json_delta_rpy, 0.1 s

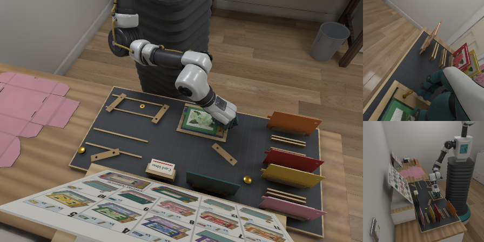R 471 -328 52, 2 3 -100, 94 34 3, 20, tips 15 29 125, 24 65 126, 6 64 126, -10 41 65, -22 39 59. Base. Camera 621 -739 725, -34 41 -85, 80 60 -3

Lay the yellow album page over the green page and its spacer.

{"arm": {"position": {"x": 0.8, "y": -0.3, "z": 6.4}, "grip": 0.22}}
